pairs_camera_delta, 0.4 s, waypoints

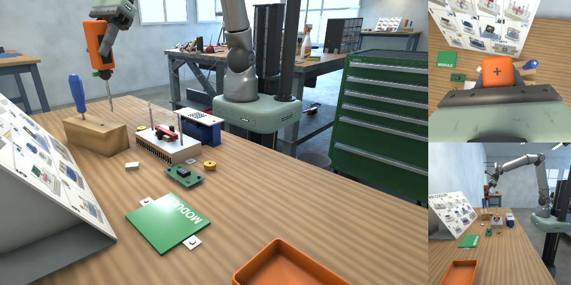R -274 -220 626, -33 94 -6, -79 -24 57, 42. Base. Camera 321, -2 -91 -42

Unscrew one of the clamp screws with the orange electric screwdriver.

position x=+93 y=+14 z=+17 rotation rx=+0.1 ry=+7.2 rz=+3.6 grip=-10
